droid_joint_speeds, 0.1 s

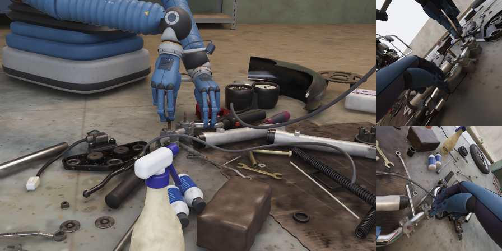R joints 38 20 -23 76 -6 -84 91, 746 -357 98, -6 12 -99, 30 -94 -13, 7, tips 15 30 145, 23 49 141, 6 53 143, -9 36 58. L joints 49 -3 -55 44 -5 0 27, 778 -217 34, 33 -30 -90, -66 60 -44, 19, tips 14 -24 145, 23 -58 142, 6 -58 143, -9 -35 58. Torso joints 74. Camera 1292 -1134 442, -50 79 -37, 84 54 3

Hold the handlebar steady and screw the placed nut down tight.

[0.25, -0.49, 0.58, -0.53, -0.29, -0.86, 1.49, 1.00, 0.000, 0.000, 0.000, 0.000, 0.000, 0.000, 0.000, 0.000, 0.000, 0.000, 0.000, 0.000, 0.00, 0.00, 0.01, -0.01, 0.00, 0.00, 0.00, 0.97, 0.000, 0.000, 0.000, 0.000, 0.000, 0.000, 0.000, 0.000, 0.000, 0.000, 0.000, 0.000, 0.001]
